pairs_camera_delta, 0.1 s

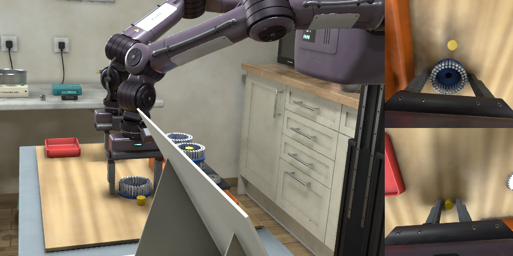R -207 71 1330, -5 97 25, 95 -3 32, 32. L -130 133 1109, -5 97 24, -95 3 -32, 92. Base. Camera 435, 5 -97 -25

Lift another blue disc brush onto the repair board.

R: position x=+0 y=+0 z=+0 | L: position x=+1 y=+0 z=+0 | base forward=+0 left=+0 turn_left=+0.0
